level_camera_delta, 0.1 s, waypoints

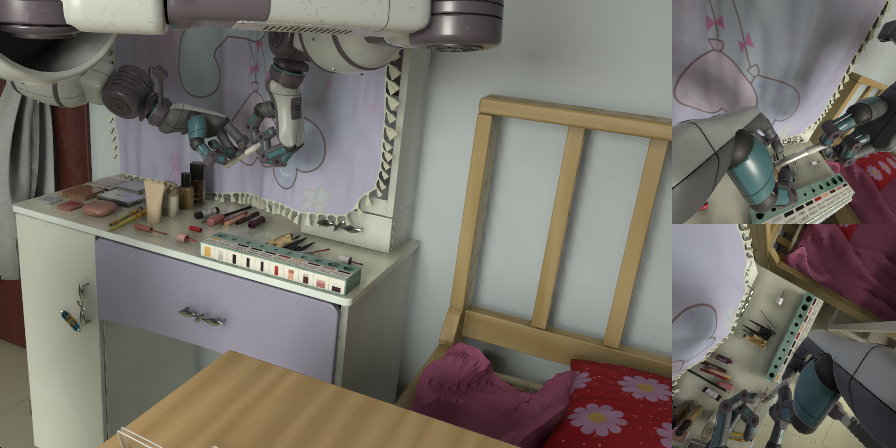R -139 317 1335, -66 61 43, 50 79 -35, 0, tips 25 42 133, 27 70 136, 9 55 78. L -185 358 1373, 63 64 -44, -57 0 -82, 17, tips 25 -32 134, 26 -83 135, 9 -55 85. Base. Camera 551, 3 33 94, 100 -8 0

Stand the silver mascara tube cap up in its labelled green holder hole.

R500501499512489492501t501505498i501496498m500500501 L491482508500500500519t496514510i497486508m500501507 B500500500
